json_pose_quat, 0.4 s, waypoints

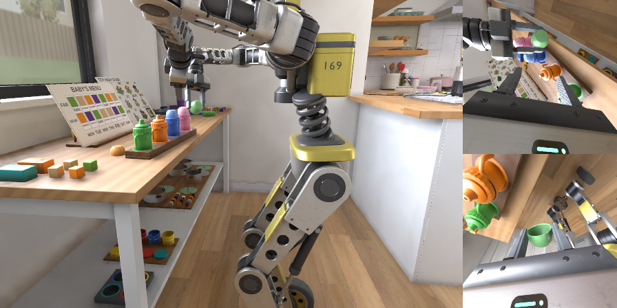R 368 -160 956, -10 40 -91, -74 -64 -20, 47. L 388 -43 1031, 24 -74 -63, -3 64 -77, 70. Base. Camera 104 897 1061, 12 -96 -26, -99 -12 0
{"right": {"position": [0.368, -0.160, 0.956], "rotation": [0.167, -0.896, 0.390, 0.129], "gripper": 0.047}, "left": {"position": [0.388, -0.043, 1.031], "rotation": [0.104, -0.065, 0.899, -0.420], "gripper": 0.070}, "base": [0.000, 0.000, 0.000]}

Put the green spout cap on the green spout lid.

{"right": {"position": [0.398, -0.101, 0.989], "rotation": [0.230, -0.780, 0.552, 0.185], "gripper": 0.044}, "left": {"position": [0.388, -0.043, 1.032]}}
